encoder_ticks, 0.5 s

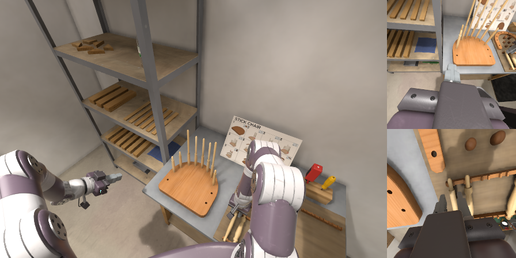R joints 25 51 53 79 -2 -4 22, 324 -311 847, 1 0 -100, -71 -71 -1, 28. L joints 28 43 29 92 -93 -54 19, 511 224 1074, 50 -65 -57, -81 -59 -3, 0. Torso joints 894. Base. Camera 24 -18 1774, 71 -16 -69, -22 -98 0
2334,2629,2654,2950,2024,1999,2298,28,2367,2535,2372,3089,990,1432,2262,0,894,0,0,2048

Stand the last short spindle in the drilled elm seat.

2332,2650,2653,2931,2054,2002,2268,28,2367,2535,2372,3089,990,1432,2262,0,893,0,0,2048
